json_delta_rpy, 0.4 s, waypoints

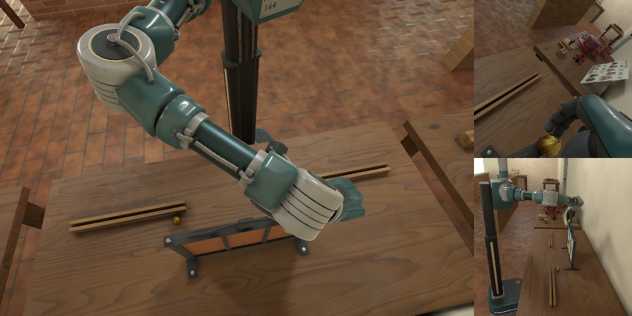R 574 -170 278, 0 0 -100, 4 100 0, 32, tips 15 23 124, 23 70 125, 6 70 125, -10 40 66, -21 39 60. Base. Camera 639 -394 775, -45 21 -87, 47 88 -3

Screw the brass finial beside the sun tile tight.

{"arm": {"position": {"x": 0.1, "y": -0.2, "z": 0.1}, "rotation": {"roll": 0.3, "pitch": 0.2, "yaw": 50.9}, "thumb": {"thumb_x": -0.1, "thumb_y": 0.0, "thumb_z": 0.0}, "middle": {"middle_x": 0.0, "middle_y": 0.2, "middle_z": 0.0}, "ring": {"ring_x": 0.0, "ring_y": 0.0, "ring_z": -0.2}, "little": {"little_x": 0.3, "little_y": 0.1, "little_z": -0.5}}}
